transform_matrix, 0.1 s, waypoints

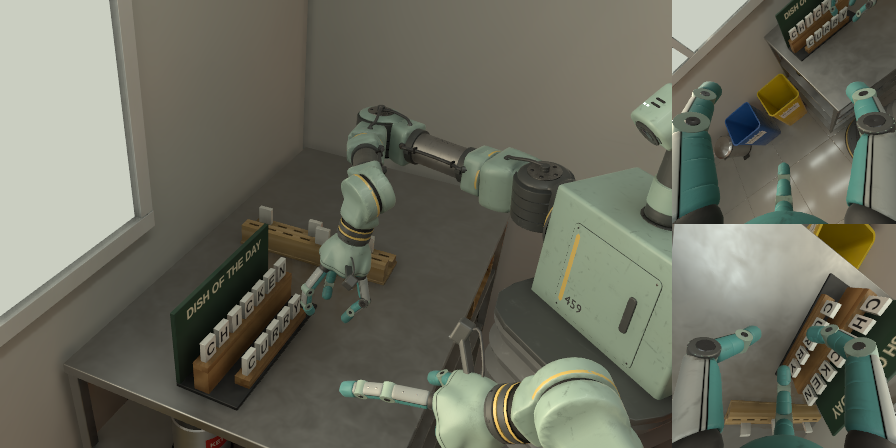R 378 -339 188, 23 -4 -97, 56 -81 17, 59, tips 0 -38 147, 32 19 147, -33 19 147. L 491 70 363, 30 -70 -64, -90 -44 5, 142, tips 0 82 147, 71 -41 147, -71 -41 147. Base. Camera 840 519 991, -40 -74 -54, -90 44 6
right matrix: 0.792 0.565 0.233 0.378 0.589 -0.807 -0.045 -0.339 0.163 0.172 -0.972 0.188; gripper: 0.059; thumb: 0.000 -0.038 0.147; index: 0.032 0.019 0.147; middle: -0.033 0.019 0.147
left matrix: 0.315 -0.899 0.304 0.491 -0.565 -0.435 -0.701 0.070 0.763 0.049 -0.645 0.363; gripper: 0.142; thumb: 0.000 0.082 0.147; index: 0.071 -0.041 0.147; middle: -0.071 -0.041 0.147
base: 0.000 0.000 0.000

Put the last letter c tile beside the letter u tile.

done
